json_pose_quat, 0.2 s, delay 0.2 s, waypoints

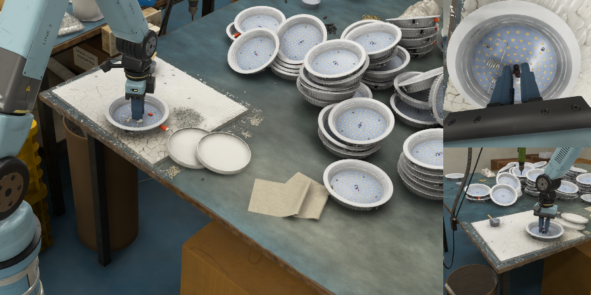R 442 475 21, 0 0 -100, 14 99 0, 16. Camera 507 -915 1060, 10 76 -64, 100 -7 7
{"arm": {"position": [0.442, 0.475, 0.021], "rotation": [0.001, -0.070, -0.998, 0.001], "gripper": 0.016}}

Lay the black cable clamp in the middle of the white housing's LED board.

{"arm": {"position": [0.441, 0.465, 0.101], "rotation": [0.003, -0.077, -0.997, 0.001], "gripper": 0.058}}
